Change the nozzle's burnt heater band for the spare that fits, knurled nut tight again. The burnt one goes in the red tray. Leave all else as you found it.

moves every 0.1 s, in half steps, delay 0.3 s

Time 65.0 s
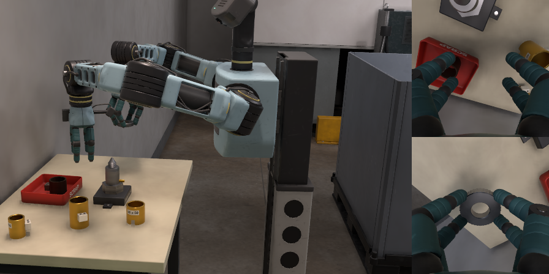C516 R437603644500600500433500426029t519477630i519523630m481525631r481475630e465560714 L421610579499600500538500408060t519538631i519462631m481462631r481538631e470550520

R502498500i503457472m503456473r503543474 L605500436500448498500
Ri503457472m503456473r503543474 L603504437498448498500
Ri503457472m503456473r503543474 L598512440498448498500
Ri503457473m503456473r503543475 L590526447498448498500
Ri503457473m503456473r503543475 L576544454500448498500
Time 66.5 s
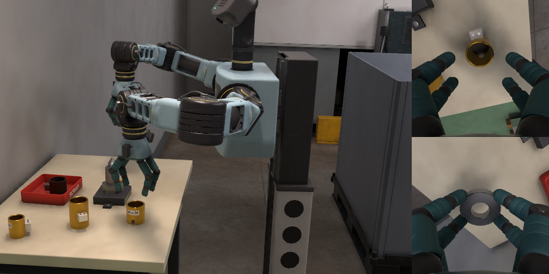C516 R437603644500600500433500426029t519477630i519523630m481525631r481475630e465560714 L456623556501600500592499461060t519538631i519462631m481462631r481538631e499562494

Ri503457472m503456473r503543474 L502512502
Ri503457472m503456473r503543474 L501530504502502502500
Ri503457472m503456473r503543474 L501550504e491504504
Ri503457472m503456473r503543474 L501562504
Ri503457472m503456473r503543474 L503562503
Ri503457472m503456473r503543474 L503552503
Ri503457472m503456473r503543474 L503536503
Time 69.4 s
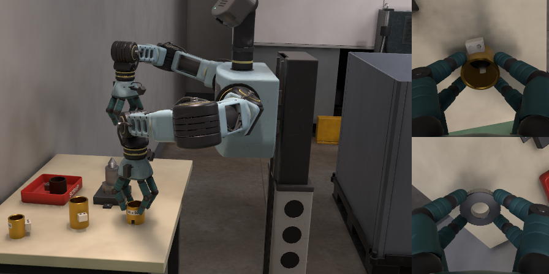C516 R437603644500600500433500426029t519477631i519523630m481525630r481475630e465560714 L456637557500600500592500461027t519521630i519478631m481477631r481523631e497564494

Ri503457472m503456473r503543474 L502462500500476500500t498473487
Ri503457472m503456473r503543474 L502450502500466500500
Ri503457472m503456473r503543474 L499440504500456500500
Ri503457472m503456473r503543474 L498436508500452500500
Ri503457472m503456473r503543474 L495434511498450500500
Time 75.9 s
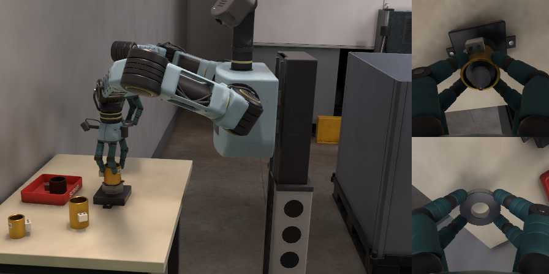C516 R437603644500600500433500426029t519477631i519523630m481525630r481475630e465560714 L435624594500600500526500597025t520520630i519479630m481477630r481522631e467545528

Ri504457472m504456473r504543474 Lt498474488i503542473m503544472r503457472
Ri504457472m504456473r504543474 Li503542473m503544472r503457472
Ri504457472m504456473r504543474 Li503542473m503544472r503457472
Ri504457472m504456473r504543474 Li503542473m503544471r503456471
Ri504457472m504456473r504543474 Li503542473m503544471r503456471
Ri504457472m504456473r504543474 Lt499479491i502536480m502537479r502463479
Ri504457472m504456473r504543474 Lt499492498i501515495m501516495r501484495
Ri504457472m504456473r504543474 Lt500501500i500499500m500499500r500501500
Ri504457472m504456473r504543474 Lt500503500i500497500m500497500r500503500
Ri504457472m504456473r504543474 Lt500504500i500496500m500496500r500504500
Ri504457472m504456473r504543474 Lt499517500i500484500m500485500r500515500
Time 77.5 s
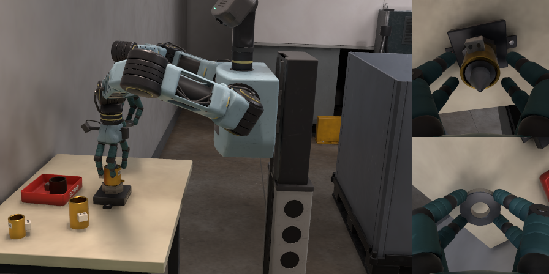C516 R437603644500600500433500426029t519477631i519523630m481525630r481475630e465560714 L435625594500600500526500597086t519552631i519450631m481450631r481549632e467545528

Ri504457472m504456473r504543474 Lt500501500
Ri504457472m504456473r504543474
Ri504457472m504456473r504543474
Ri504457472m504456473r504543474 L502494498
Ri504457472m504456473r504543474 L502478498
R503498497i504457472m504456473r504543474 L502456498
R502500482500496500500i504457472m504456473r504543474 L502422498
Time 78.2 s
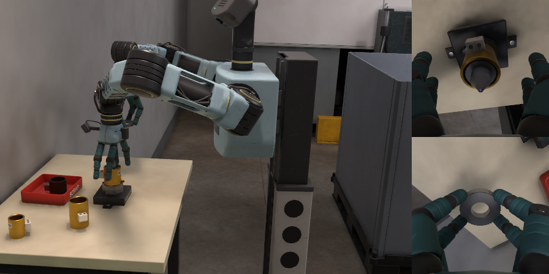C516 R437603644500600500433500426029t519477631i519523630m481525630r481475630e465560714 L435624593500600500526500597112t519566631i519434631m481433631r481566631e467545528

R501500459500492500500i504457472m504456473r504543474 L502396490
R500502428500486500500i504457472m504456473r504543474 L505392462
R498504399500482500500i504457472m504456473r504543474 L507404426e553480440
R497506376500478500500i504457472m504456473r504543474 L509432389e564498418
R498508364500476500500i504457472m504456473r504543474 L510458367e572514408
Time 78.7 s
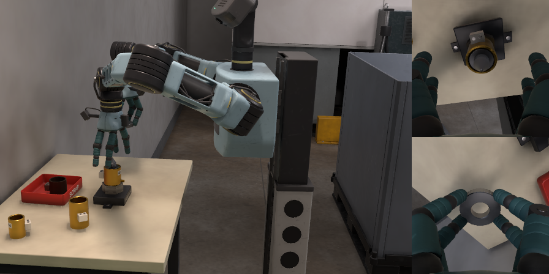C516 R437603638500600500436500423029t519477631i519523630m481525630r481475630e463560710 L435609591500600500526500597112t519566631i519434631m481433631r481566631e471541525

R498508358500474502500i504457472m504456473r504543474 L511474355e577528405
R498508358500474502500i504457472m504456473r504543474 L511482351e580538410
R498508358498472502500i504457472m504456473r504543474 L511486351e581546416
R498512364498474502500i504457472m504456473r504543474 L511486353e579550426
R501526387498478502500i504457472m504456473r504543474 L511488355e576550437
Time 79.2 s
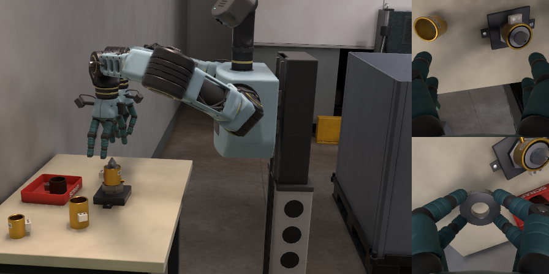C516 R436605612500600501449501414029t519477631i519523630m481525630r481475630e455559688 L436601566499600501526499597112t519566631i519434631m481433631r481566631e485543508

R502544418498484502500i504457472m504456473r504543474 L509488361
R502552455i504457472m504456473r504543474 L509490379
R500548482t498527488i504457472m504456473r504543474 L509492406
R501534496i504457472m504456473r505543474 L507494440
R502518500i504457472m504456473r505543474 L505496468498500500500
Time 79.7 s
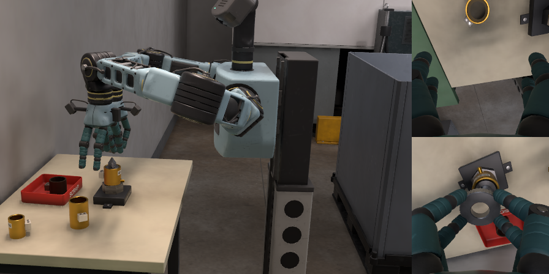C516 R435611594500600501460501408029t519477631i519523630m481525630r481475630e454561668 L438599541499600501526499597112t519566631i519434631m481433631r481566631e499553496

Ri504458472m504456473r505543474
Ri504458472m504456473r505543474
Rt499527489i504458473m504456473r505543474
Ri504458473m504456473r505543474
Ri504458473m504456473r504543474
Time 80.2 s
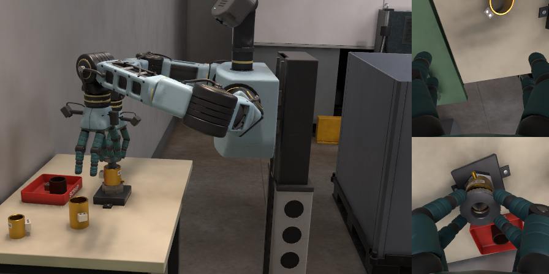C516 R435615593500600500460500408029t518477631i519522630m481525630r481475630e454563668 L438598533500600501526499597112t519566631i519434631m481433631r481566631e503556494

Ri504458473m504456474r504543474
Ri504458473m504456474r504543474
R503498505i504458473m504456473r504543474
Ri504458473m504456473r504543474 L501498504
Ri504458473m504456474r504543474
Ri504458473m504456474r504543474
Ri504458473m504456474r504543474
Ri504458473m504456473r504543474
Ri504458473m504456473r504543474
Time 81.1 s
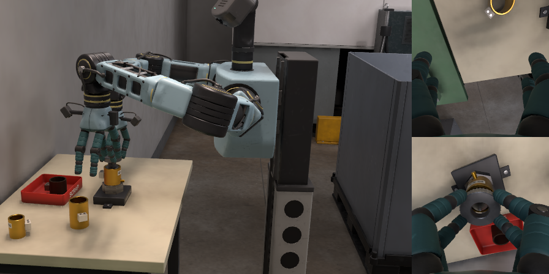C516 R435615593500600500460500408029t518477631i519522630m481525630r481475630e453564668 L438598533500600500526500597112t519566631i519434631m481433631r481566631e503556494

R502498502i504458473m504456474r504543474
R502500502i504458473m504456474r504543474
R501502504i504458473m504456474r504543474
R502506502i504458473m504456474r504543474
R502510502i504458473m504456474r504543474
R502512502i504458473m504456474r504543474
R502514502i504458473m504456474r504543474
R503512503i504458473m504456474r504543474
R503512503i504458473m504456474r504543474
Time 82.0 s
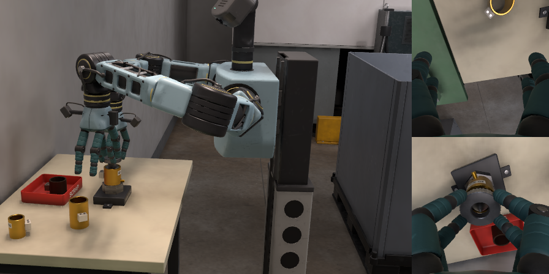C516 R435617593500600500460500408029t518477631i519522630m481525630r481475630e453564668 L438598533500600500526500597112t519566631i519434631m481433631r481566631e503556494

R502512502i504458473m504456474r504543474
R503510503i504458473m504456473r504543474
R503510503i504458473m504456473r504543474
R502498502i504458473m504456473r504543474
Ri504458473m504456473r504543474
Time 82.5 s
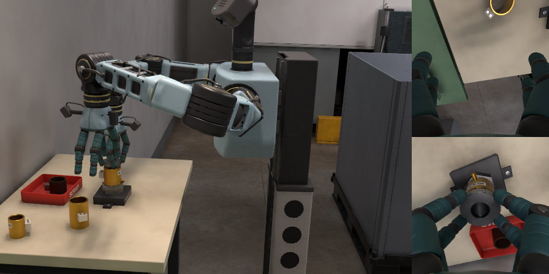C516 R435619593500600500460500408029t518477631i519522630m481525630r481475630e453565668 L438598533500600500526500597112t519566631i519434631m481433631r481566631e503556494

Ri504458473m504456473r504543474
Ri504458473m504456474r504543474
Ri504458473m504456474r504543474
Ri504458473m504456474r504543474
Ri504458473m504456473r504543474
R503498503500510500500i504458473m504456473r504543474
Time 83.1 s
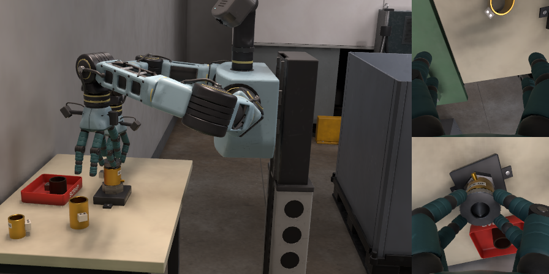C516 R435619593500600500461500408029t518477631i519523630m481525630r481475630e453565668 L438598533500600500526500597112t519566631i519434631m481433631r481566631e503556494

R503500503500526500500i504458473m504456473r504543474
R503500503500562500500i504458473m504456473r504543474
R503500503500598500500i504458473m504456473r504543474
R503500503500628500500i504458473m504456473r504543474
R503500503500644502500i504458473m504456473r504543474
R503500503500650502500i504458473m504456473r504543474
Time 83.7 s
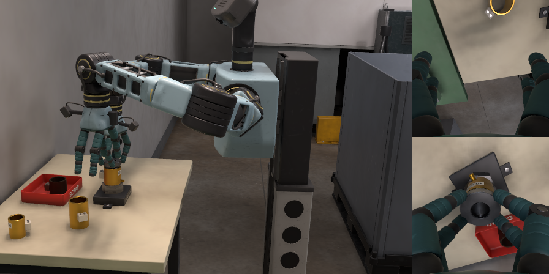C516 R435619593500600500433500426029t518477631i519523630m481525630r481475630e453565668 L438598533500600500526500597112t519566631i519434631m481433631r481566631e503556494

R503500503500652502500i504458473m504456473r504543474
R505500503498654500500i504458473m504456473r504543474
R505500503498654500500i504458473m504456473r504543474
R505500503500654500500i504458473m504456473r504543474
R507500504500654500500i504458473m504456473r504543474
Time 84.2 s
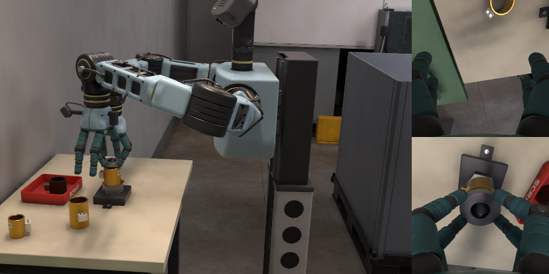C516 R435619593500600500400500505029t518477631i519523630m481525630r481475630e454563668 L438598533500600500526500597112t519566631i519434631m481433631r481566631e503556494

R507500504500652502500i504458473m504456473r504543474
R507500504500652502500i504458473m504456473r504543474
R508500502500652500500i504458473m504456473r504543474e503486497
R508500502500654500500i504458473m504456473r504543474e503484495
R508500502500654500500i504458473m504456473r504543474e503484495
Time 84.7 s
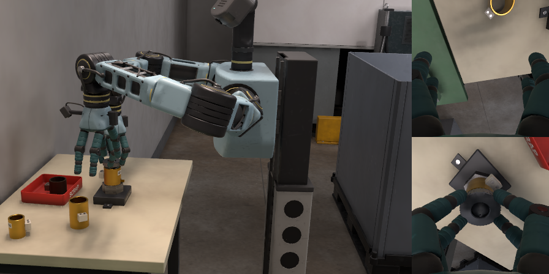C516 R434619593500600500451500587029t518477631i519523630m481525630r481475630e454562668 L438598533500600500526500597112t519566631i519434631m481433631r481566631e503556494

R508500500500654500500i504458473m504456473r504543474e503486495
R508500500500654500500i504458473m504456473r504543474e503486495
R508500500500654500500i504458473m504456473r504543474
R508502500500652500500i504458473m504456473r504543474
R506502499500652500500i504458473m504456474r504543474
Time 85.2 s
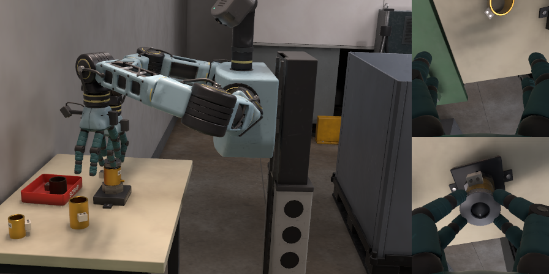C516 R434619594500600500548500588029t519477631i519523630m481525630r481475630e454559668 L438598534500600500526500597112t519566631i519434631m481433631r481566631e503556494

R506502499500652500500i504458473m504457474r504543474
R507502497500654500500i504458473m504457474r504544474
R507502497500654500500i504458473m504457474r504544474
R504502499500654500500i504458473m504457474r504544474
R504502499500654500500i504458473m504457474r504544474
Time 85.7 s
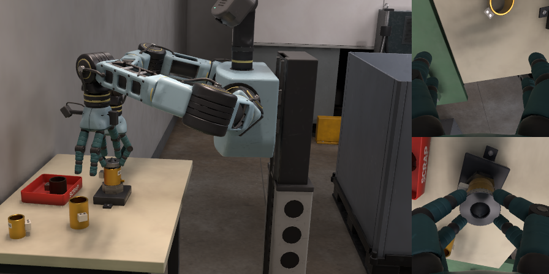C516 R435619594499600500600501497029t519477631i519522630m481525630r481475630e455556667 L438598534500600500526500597112t519566631i519434631m481433631r481566631e503556494

R504502499498654500500i504458473m504457474r504544474
R504502499498654500500i504458473m504457474r504544474e509478490
R502502498498652500500i504458473m504457474r504544474
R502502500500622500500i504458473m504457474r504544474
R502502500500578500500i504458473m504457474r504544474
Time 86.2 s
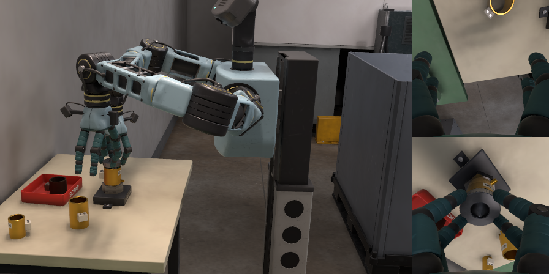C516 R435619594499600500559501419029t519477631i519522630m481525630r481475630e456552666 L438598533500600500526500597112t519566631i519434631m481433631r481566631e503556494

Ri504458473m504457474r504544474
Ri504458473m504457474r504544474
Ri504458473m504457474r504544474
Ri504458473m504457474r505544474
R502498502i504458473m504457474r505544474
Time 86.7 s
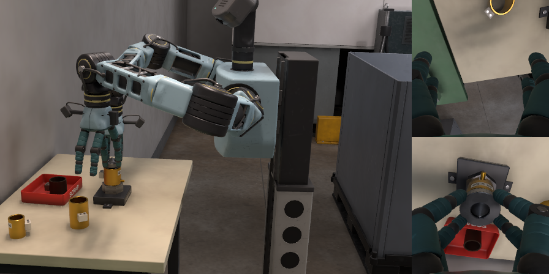C516 R435619593500600501509501400029t519477631i519522630m481525630r481475630e457549665 L438598533500600500526500597112t519566631i519434631m481433631r481566631e503556494

Ri504458473m504457474r505544474
Ri504458473m504457474r505544474
Ri504458473m505457474r505544474
Ri504458473m505457474r505544474
R502500502t499515495i503476490m503475490r503525490
R502502500500498500500t500499500i500499500m500499500r500499500
R502502500500490500500t500498500i500502500m500502500r500498500
R502502502500476500500t500496500i500504500m500504500r500496500
R502502502500446500500t500493500i500507500m500507500r500494500
R502502502500408500500t500493500i500508500m500507500r500494500
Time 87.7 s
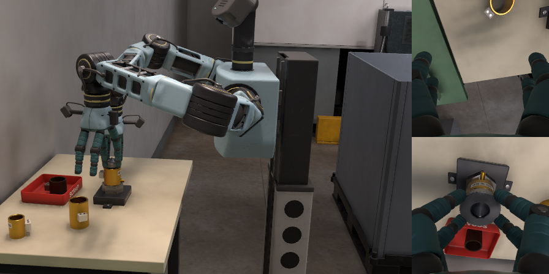C516 R435619593500600501510501400033t519475631i519524631m481526631r481472631e457549665 L438598533500600500526500597112t519566631i519434631m481433631r481566631e503556494

R503500503500378500500m500504500r500497500
R504500501500360500500t500498500i500503500m500501500r500500501
R503500503500352500500r500501500
R502500502500350500500
R502498502500348498500
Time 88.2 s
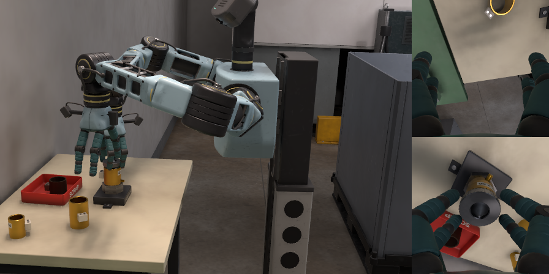C516 R435619593500600500569501428049t519467631i519532631m481533631r481467631e456552666 L438598533500600500526500597112t519566631i519434631m481433631r481566631e503556494

R502498502500348500500
R503498503500348500500
R502500502500348500500
R503500503500348500500
R502500500500348500500
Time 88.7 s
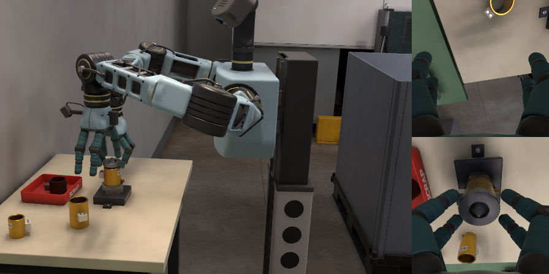C516 R435619593500600500600500510049t519467631i519532631m481533631r481468631e455556667 L438598533500600500526500597112t519566631i519434631m481433631r481566631e503556494

R502498500500348500500
R502500502500348500500
R502498502500348500500
R503498503500348500500
R503500503500348500500
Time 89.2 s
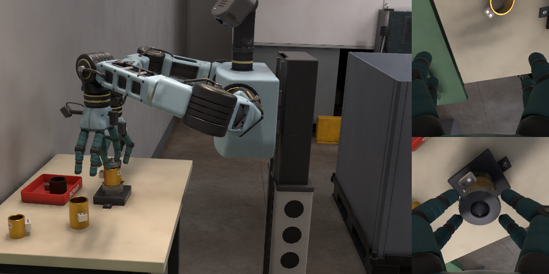C516 R435619593500600500545500589049t519467631i519532631m481533631r481468631e454560667 L438598533500600500526500597112t519566631i519434631m481433631r481566631e503556494

R504500501500348500500
R502500502500348500500
R502500502500348500500
R502498502500348500500
R502498502500348500500
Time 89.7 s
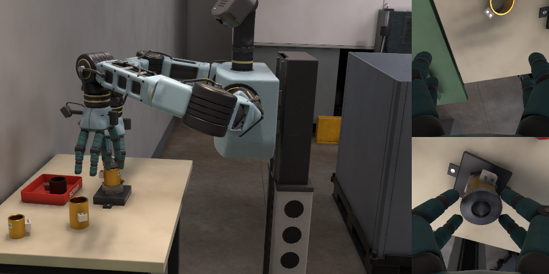C516 R435619593500600501449499586049t519467631i519532631m481533631r481468631e454562668 L438598533500600500526500597112t519566631i519434631m481433631r481566631e503556494

R502498502500348500500
R502500502500348498500
R503500503500348498500
R502500502500348498500
R502498500500348500500
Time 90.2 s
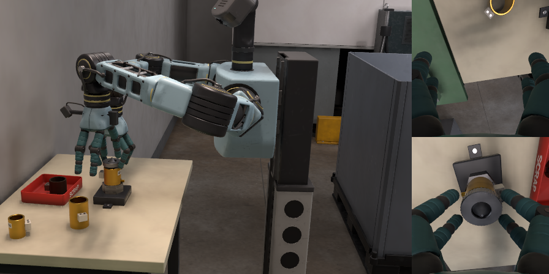C516 R435619593499600501400499503049t519467631i519532631m481533631r481468631e453564668 L438598533500600500526500597112t519566631i519434631m481433631r481566631e503556494

R502498500500348500500
R504498501500372500500
R503500503500414500500
hold
hold
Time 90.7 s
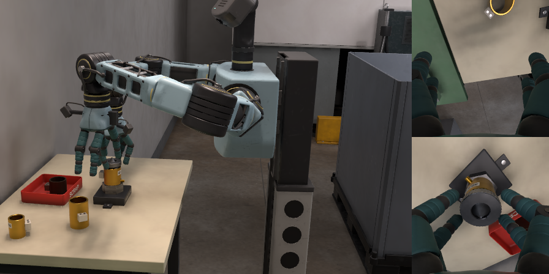C516 R435619593500600500443500418049t519467631i519532631m481533631r481468631e453566668 L438598533500600500526500597112t519566631i519434631m481433631r481566631e503556494

R502498502
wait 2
Rt500505500i500495500m500495500r500505500
hold
Rt500505500
Rt500505500i500496500m500496500r500504500
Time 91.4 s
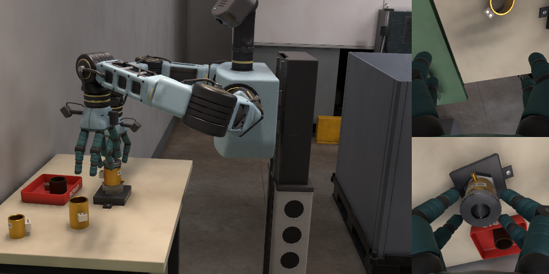C516 R435619593500600500459500409049t519467631i519532631m481533631r481468631e453566668 L438598533500600500526500597112t519566631i519434631m481433631r481566631e503556494

Rt500505500i500496500m500499500r500504500
Rt500505500i500496500m500501500r500499500
Rt499500500i500501500m500500501r500501500
Rt500511497i500483495m500481495r500518495
Rt500520492i500469487m500467487r500533487
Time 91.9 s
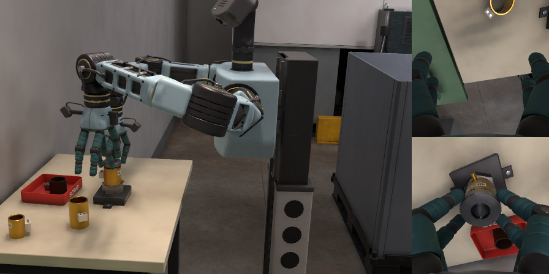C516 R435619593500600500459500409035t519475631i519526631m481529631r481472631e453566668 L438598533500600500526500597112t519566631i519434631m481433631r481566631e503556494

Rt500522491i500467486m500466486r500534485
R502498502500524500500r500533486
R502498502500568500500
R502498500500612500500e501492494
R502498502500640500500t499521492i500467485m500466486r500534485
R502498502500652500500t499524490i500463481m500462482r500538481
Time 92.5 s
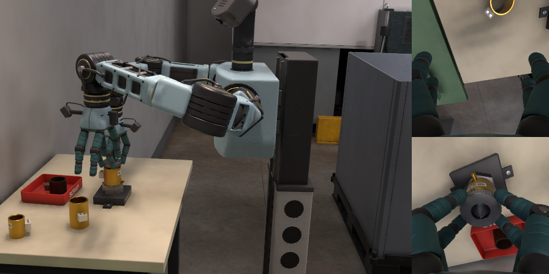C516 R435620593500600500450500413030t519478630i519524630m481526630r481475630e453566668 L438598533500600500526500597112t519566631i519434631m481433631r481566631e503556494

R503498503498654500500t499526488i500460477m500458478r500541477
R503498503500656502500t500528487i500458476m500457476r500543475
R503498503500656502500
R503498503500656500500
R505498503498656500500
